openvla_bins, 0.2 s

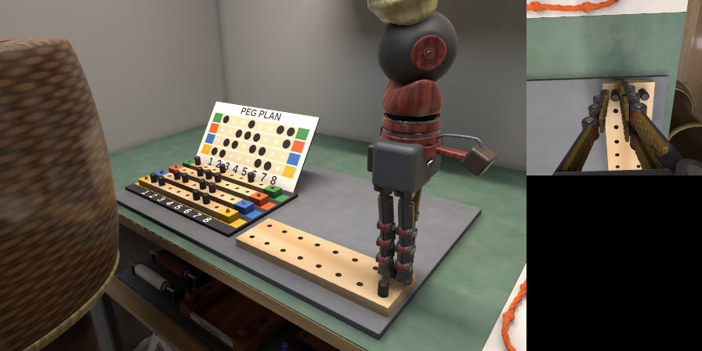R 186 117 549, 7 92 38, -67 33 -67, 17. Camera 386, -6 -92 -39

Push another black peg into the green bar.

128 128 128 128 128 128 0
